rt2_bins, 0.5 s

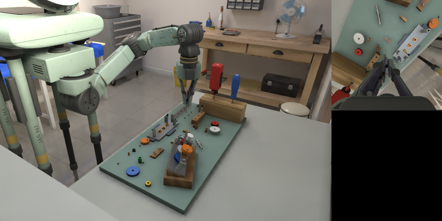R 569 227 990, 1 1 -100, -80 -59 -1, 5. Base. Camera 941 -519 1384, -47 75 -47, 84 54 1

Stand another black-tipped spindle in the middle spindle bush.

0 91 74 106 128 128 128 255 128 128 128
